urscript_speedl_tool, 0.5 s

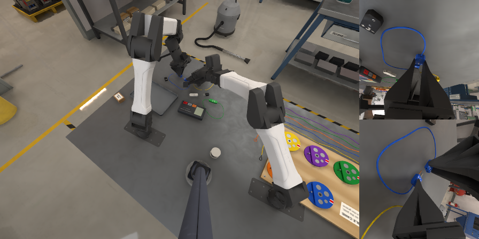R 43 611 590, -51 59 62, -37 -81 46, 0. L 1 605 621, 41 87 -28, 56 0 83, 15. Camera 626, 0 88 47, 100 0 0

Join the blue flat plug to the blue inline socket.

speedl(in_tool([0.000, 0.000, 0.000, 0.00, 0.00, 0.00]), a=5) # right
rq_move(255) # right
speedl(in_tool([0.001, -0.003, 0.008, 0.00, 0.00, 0.00]), a=5) # left
rq_move(238) # left
